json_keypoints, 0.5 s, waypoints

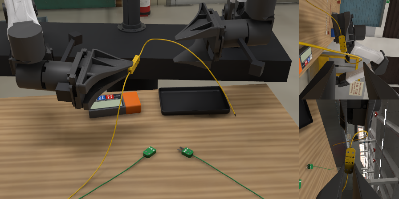R 395 27 156, 7 100 -4, 23 2 97, 15. L 357 130 177, 16 -99 -2, 17 1 99, 50. Camera 1001 91 483, -83 -3 -55, -4 100 0
{"right": {"points": [386.9, -92.4, 161.2, 391.4, 26.7, 139.0, 399.4, 27.6, 173.3]}, "left": {"points": [337.9, 248.1, 179.4, 363.3, 130.1, 211.9, 351.3, 129.3, 143.0]}}

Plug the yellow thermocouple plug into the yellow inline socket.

{"right": {"points": [372.3, -81.0, 176.6, 384.0, 17.0, 107.2, 398.2, 25.6, 126.3]}, "left": {"points": [319.0, 281.2, 176.4, 354.7, 165.9, 208.9, 341.8, 163.7, 140.3]}}
